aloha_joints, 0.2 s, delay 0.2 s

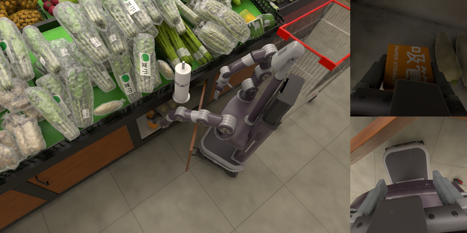R joints -40 -14 12 130 0 53 40, 232 -43 761, 0 0 -100, 0 -100 0, 94. L joints 13 96 -3 63 -44 -39 20, 686 233 396, 81 -26 -52, -30 -95 1, 81. Torso joints 384. Camera -2 928 1980, 28 -43 -86, -83 -56 2
[0.226, 1.675, -0.050, 1.097, -0.764, -0.683, 0.349, 0.86, -0.706, -0.253, 0.207, 2.267, -0.001, 0.920, 0.707, 1.00, 0.384]

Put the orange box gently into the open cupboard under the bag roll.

[0.226, 1.685, -0.050, 1.087, -0.763, -0.683, 0.347, 0.84, -0.706, -0.252, 0.207, 2.267, -0.001, 0.920, 0.706, 1.00, 0.384]
